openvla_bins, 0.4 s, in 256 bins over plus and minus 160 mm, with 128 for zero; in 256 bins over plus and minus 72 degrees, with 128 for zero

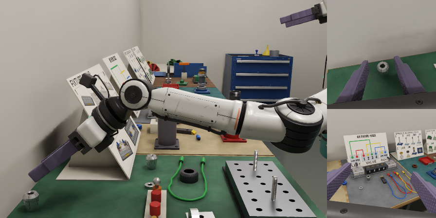R 510 -361 1403, -86 18 48, 47 -11 88, 128. L -254 124 710, -79 59 18, 5 -22 97, 54. Base. Camera 380, 1 -97 -22

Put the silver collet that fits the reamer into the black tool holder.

128 128 128 128 128 128 255 124 142 131 128 125 127 108 128 128 128
